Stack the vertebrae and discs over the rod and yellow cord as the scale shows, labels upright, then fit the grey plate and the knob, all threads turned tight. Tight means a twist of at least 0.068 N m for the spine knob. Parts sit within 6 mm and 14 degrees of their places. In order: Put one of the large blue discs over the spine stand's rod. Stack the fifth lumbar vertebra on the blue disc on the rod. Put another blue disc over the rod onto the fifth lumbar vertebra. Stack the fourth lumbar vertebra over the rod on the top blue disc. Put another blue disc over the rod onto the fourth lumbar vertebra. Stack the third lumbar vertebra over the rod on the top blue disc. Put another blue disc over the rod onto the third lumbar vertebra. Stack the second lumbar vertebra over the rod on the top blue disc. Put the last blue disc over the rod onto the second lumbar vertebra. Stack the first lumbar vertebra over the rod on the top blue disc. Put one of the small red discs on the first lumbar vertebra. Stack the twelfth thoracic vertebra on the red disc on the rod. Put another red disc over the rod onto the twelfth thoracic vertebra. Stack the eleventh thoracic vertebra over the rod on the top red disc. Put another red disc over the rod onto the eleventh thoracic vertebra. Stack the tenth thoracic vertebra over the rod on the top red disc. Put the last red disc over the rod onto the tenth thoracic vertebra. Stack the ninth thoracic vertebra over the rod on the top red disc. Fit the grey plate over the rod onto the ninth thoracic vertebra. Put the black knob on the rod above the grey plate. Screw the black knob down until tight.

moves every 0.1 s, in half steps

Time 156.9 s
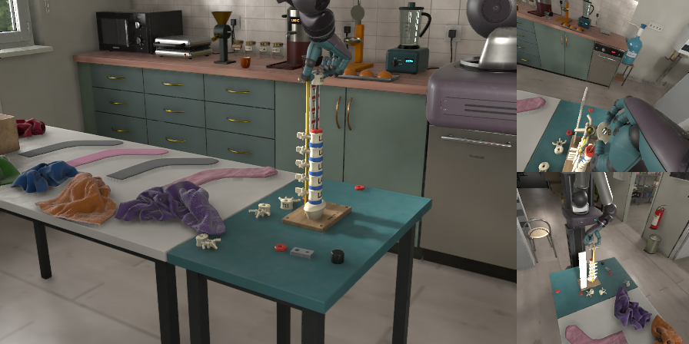C518 R532556573477594524573500569017t517525607i517568608m507545562r490543556l478541551e573434530

R503586500
R503602500
R503598500
R503584500
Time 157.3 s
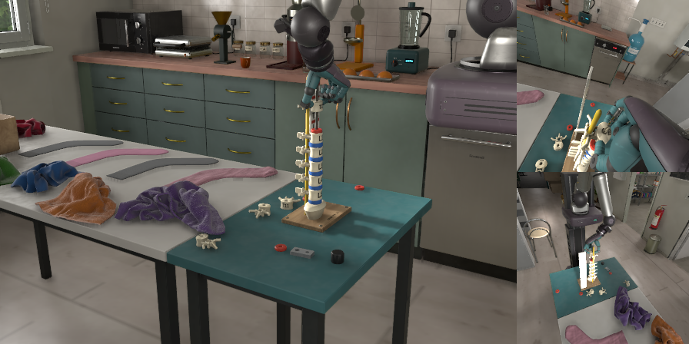C518 R532572573478594524573500568017t517525607i517568607m507545562r490543556l478541551e561442535

R504560499
R504542499
R503526500
R503516500
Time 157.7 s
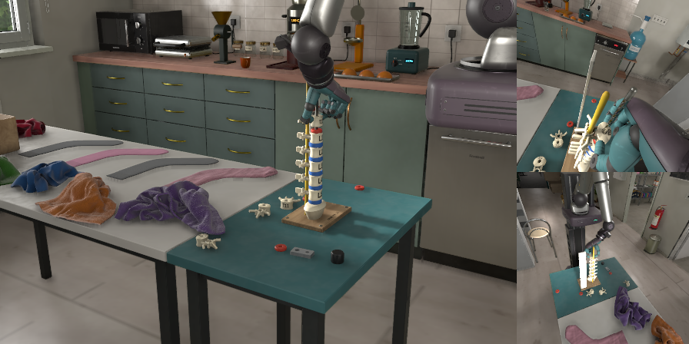C518 R532579573477594524573500569017t517525607i517568607m507545562r490543556l478541551e554448537

R503510500
R503508500
hold
hold
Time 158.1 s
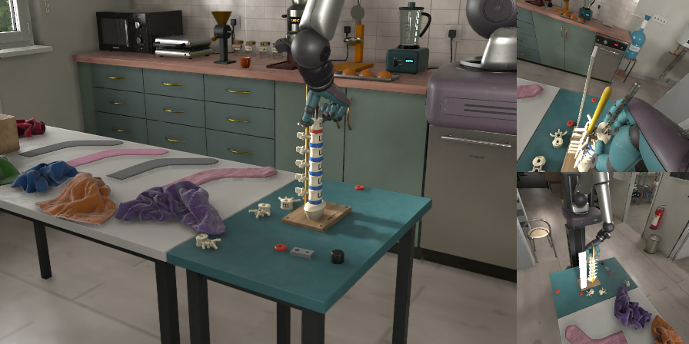C518 R532581573477594524573500568017t517525607i517568607m507545562r490543556l478541551e552449537

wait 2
Rt500504499i501495499
Rt499500500i500499500
Rt500498500i500502500
Rt499495500i499504500
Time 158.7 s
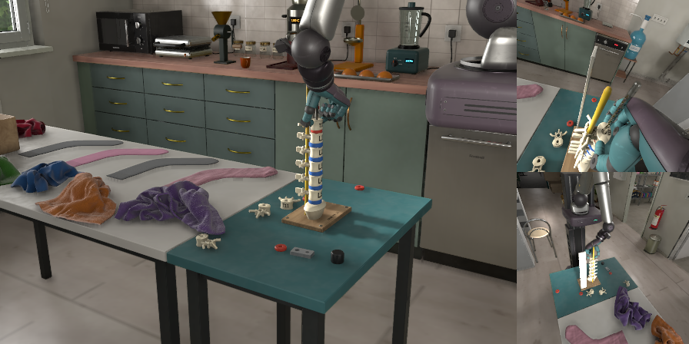C518 R532581573477594524573500568018t517524607i517569608m507545562r490543556l478541551e552449537

Rt499493499i499507499m500499503r500499502l500499501
Rm500499506r500496504l501497503
R501498501t500498500r500499505l501498505
Ri500501500m500500506r500499503l500499503
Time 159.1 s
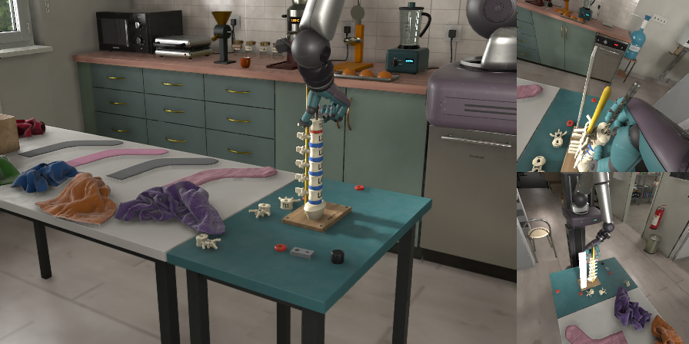C518 R532581573477594524573500569027t516518606i516575607m507544567r490541559l479539554e552449537

Rt500501500m500500506r500500506l500500502
R503498500l500500502
R506498497m499500503r500499505
R508500491r500500502
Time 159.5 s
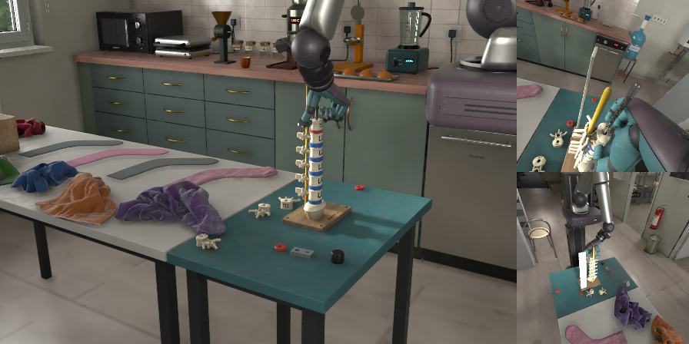C518 R532580573477594524573500568026t516519606i516575607m506544573r490540565l478539557e553449537

R510510479m500500501l501500502
R511526460
R505548441t500501500i500499500l500500502
R497568425t500504499i500496499m500500499r500500499l500501500
